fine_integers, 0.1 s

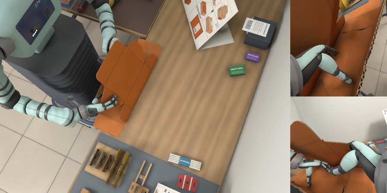R 392 -101 114, 9 94 -33, 96 0 26, 55, tips 12 6 104, 18 73 105, 3 75 105. L 397 35 14, 1 0 -100, -87 50 0, 81, tips 13 11 103, 18 -88 105, 4 -90 105. Base. Camera 808 -355 1212, -23 27 -94, 90 43 -9
39168,-10137,11413,-13678,-16472,-12559,5539,1242,585,10419,1786,7278,10518,322,7491,10492,39705,3534,1390,-15754,27137,-56,8060,1264,1076,10316,1755,-8807,10459,378,-9003,10480,0,0,0

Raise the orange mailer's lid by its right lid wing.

40212,-10127,11885,-13821,-16001,-12178,5220,1224,507,10429,1785,7289,10519,323,6804,10489,39602,3485,871,-15750,27298,208,8060,1245,1085,10331,1784,-8904,10426,588,-8646,10639,0,15,-1
